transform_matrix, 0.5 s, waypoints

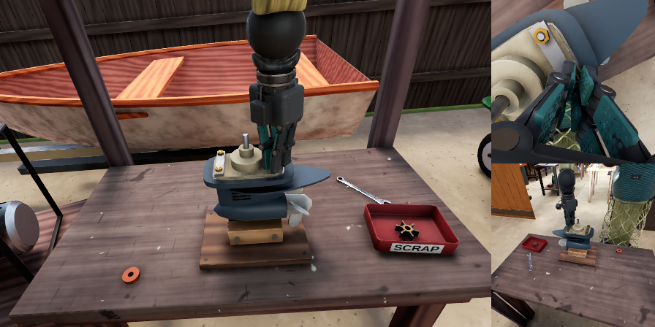R 681 -281 255, 0 0 -100, -56 -83 0, 8. Base. Camera 236 -330 553, 80 20 -56, 20 -98 -7
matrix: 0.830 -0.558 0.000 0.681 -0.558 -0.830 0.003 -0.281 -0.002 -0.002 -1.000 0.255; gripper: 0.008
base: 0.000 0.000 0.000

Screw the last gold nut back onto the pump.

matrix: -0.133 -0.991 0.002 0.682 -0.991 0.133 0.005 -0.280 -0.005 -0.001 -1.000 0.254; gripper: 0.000
